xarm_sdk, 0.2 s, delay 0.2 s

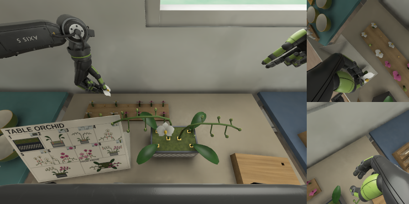R 431 -366 435, -2 55 -83, 44 -74 -50, 25, tips 15 27 124, 23 67 125, 6 67 125, -10 40 66, -21 39 60. L 441 212 295, -19 -55 -81, 11 -83 54, 0, tips 15 -40 125, 24 -55 125, 7 -54 126, -10 -41 61, -21 -40 55. Base. Head 0 54. Camera 96 -1 682, 58 0 -81, 0 -100 0
right.set_servo_cartesian([431.2, -366.1, 435.1, -149.0, -13.5, 22.8])
right.set_gripper_position(217)
right.move_thumb(15.2, 27.2, 124.4)
right.move_index(23.3, 66.8, 125.3)
right.move_middle(6.0, 66.7, 125.1)
right.move_ring(-10.1, 40.5, 66.3)
right.move_little(-21.3, 39.3, 59.6)
left.set_servo_cartesian([441.2, 212.2, 295.5, 146.2, 12.8, -0.9])
left.set_gripper_position(0)
left.move_thumb(15.3, -39.8, 124.9)
left.move_index(24.4, -54.8, 125.3)
left.move_middle(6.7, -53.7, 125.6)
left.move_ring(-9.7, -41.4, 61.0)
left.move_little(-21.2, -40.4, 55.1)
base.move(0.0, 0.0, 0.0)
head.move(0.1, 54.3)

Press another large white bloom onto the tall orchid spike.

right.set_servo_cartesian([431.0, -366.3, 435.0, -149.0, -13.5, 22.8])
right.set_gripper_position(219)
right.move_thumb(15.2, 26.8, 123.9)
right.move_index(23.2, 67.1, 125.3)
right.move_middle(6.0, 65.9, 124.9)
right.move_ring(-10.2, 40.6, 66.5)
right.move_little(-21.0, 38.8, 58.9)
left.set_servo_cartesian([399.9, 169.1, 346.1, 145.8, 12.9, -31.6])
left.move_thumb(15.2, -44.5, 123.2)
left.move_index(23.8, -52.1, 124.4)
left.move_middle(6.5, -51.3, 124.4)
left.move_ring(-9.8, -41.0, 61.1)
left.move_little(-21.1, -39.8, 55.6)
base.move(0.1, 0.0, 0.0)
